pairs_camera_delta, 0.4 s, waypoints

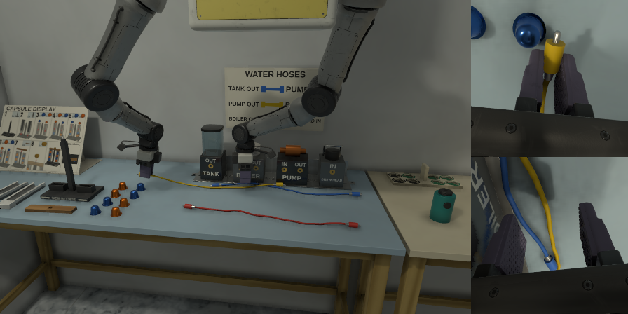R 36 74 1273, 1 94 33, 1 33 -94, 54. L -342 62 1294, -17 92 36, 14 -34 93, 15. Base. Camera 549, -1 -94 -34

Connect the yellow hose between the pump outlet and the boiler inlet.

R: position x=+17 y=+31 z=+10 rotation rx=-0.1 ry=+2.7 rz=+0.9 grip=-19 | L: position x=+0 y=+0 z=+0 rotation rx=+0.0 ry=+0.1 rz=+0.1 grip=-15 | base forward=+0 left=+0 turn_left=+0.0
